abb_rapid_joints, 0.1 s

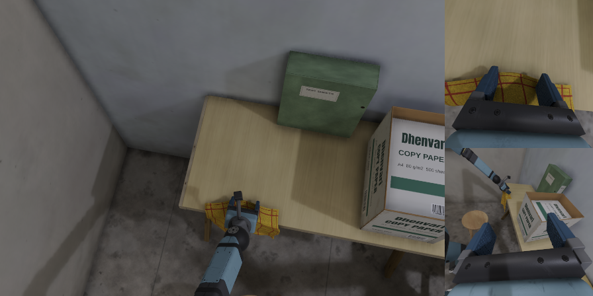R joints 72 18 -24 133 -105 82 4, 384 -53 409, 33 91 -26, 89 -21 41, 94. L joints -15 112 -18 105 -138 8 69, 562 644 25, 77 0 -64, 0 -100 0, 70. Torso joints 86. Camera 205 585 1459, 35 11 -93, 20 -98 -4
T_ROB_R: MoveAbsJ [72.0,18.0,-23.9,133.0,-104.7,82.4,3.7], vmax, fine, tool0;
T_ROB_R: g_MoveTo 94.0;
T_ROB_L: MoveAbsJ [-14.7,111.6,-18.1,105.0,-137.9,8.1,68.8], vmax, fine, tool0;
T_ROB_L: g_MoveTo 70.0;
Set_torso [85.9];

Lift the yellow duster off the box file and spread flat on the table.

T_ROB_R: MoveAbsJ [72.0,18.0,-24.0,132.8,-104.7,82.4,3.6], vmax, fine, tool0;
T_ROB_L: MoveAbsJ [-26.1,113.6,-7.9,100.5,-134.4,6.8,68.2], vmax, fine, tool0;
